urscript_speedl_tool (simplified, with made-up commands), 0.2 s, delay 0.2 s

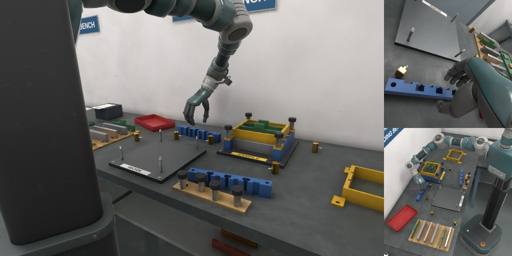R 19 272 948, -1 100 2, -86 0 -51, 44, tips 15 17 124, 21 76 125, 4 76 126, -13 76 122, -28 79 109. Base. Camera 347, -1 30 95, 100 3 0

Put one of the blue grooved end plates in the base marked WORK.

speedl(in_tool([0.006, -0.002, 0.026, -0.01, 0.00, -1.07]), a=5)
rq_move(138)
set_thumb([0.000, 0.000, 0.000])
set_index([0.000, 0.000, 0.000])
set_middle([0.000, 0.000, 0.000])
set_ring([0.000, 0.000, 0.000])
set_little([0.000, 0.000, 0.000])
set_base([0.000, 0.000, 0.00])
